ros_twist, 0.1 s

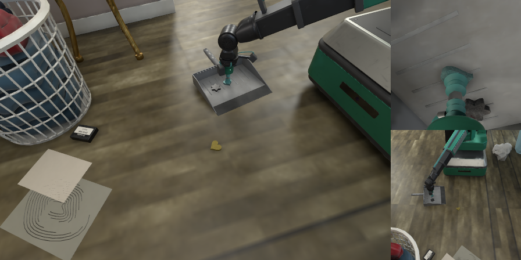R 550 -325 8, 0 0 -100, 0 100 0, 40. Camera 801 295 579, -8 -60 -80, -96 26 -10

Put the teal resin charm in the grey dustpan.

twist: {linear: {x: 0.010, y: 0.027, z: 0.076}, angular: {x: 0.00, y: 0.00, z: 0.00}}
gripper: {position: 0.040}
